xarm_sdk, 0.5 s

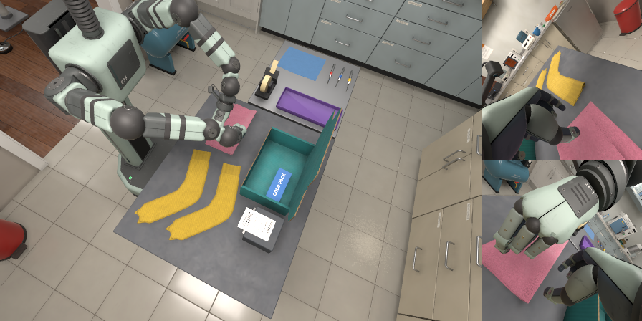R 589 -40 80, 0 1 -100, 9 100 1, 23, tips 13 15 105, 13 64 105, 5 37 62, -8 34 56. L 501 -34 78, -1 -1 -100, 8 100 -1, 22, tips 13 -15 105, 13 -64 105, 5 -36 62, -8 -34 56. Base. Camera 748 -533 929, -11 43 -89, 94 35 5
right.set_servo_cartesian([588.5, -39.6, 79.7, 179.2, -0.2, 175.0])
right.set_gripper_position(242)
right.move_thumb(12.7, 14.7, 104.6)
right.move_index(12.7, 63.7, 105.2)
right.move_middle(4.7, 36.9, 62.3)
right.move_ring(-8.4, 34.2, 55.5)
left.set_servo_cartesian([501.0, -34.2, 78.0, -179.7, -0.3, 175.2])
left.set_gripper_position(235)
left.move_thumb(12.7, -15.1, 104.6)
left.move_index(12.6, -63.5, 105.3)
left.move_middle(5.5, -36.5, 62.3)
left.move_ring(-8.4, -33.8, 55.6)
base.move(0.0, 0.0, 0.0)

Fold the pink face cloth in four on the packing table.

right.set_servo_cartesian([576.3, -43.6, 27.1, 179.2, -0.3, 174.9])
right.set_gripper_position(271)
right.move_thumb(12.7, 12.7, 104.6)
right.move_index(12.7, 65.7, 105.2)
right.move_middle(4.6, 36.9, 62.5)
right.move_ring(-8.4, 34.2, 55.6)
left.set_servo_cartesian([498.0, -34.0, 27.8, -179.7, -0.2, 175.3])
left.set_gripper_position(240)
left.move_thumb(12.8, -14.9, 104.6)
left.move_index(12.6, -63.7, 105.3)
left.move_middle(5.4, -36.5, 62.1)
left.move_ring(-8.4, -34.4, 55.6)
base.move(0.1, 0.0, 0.0)
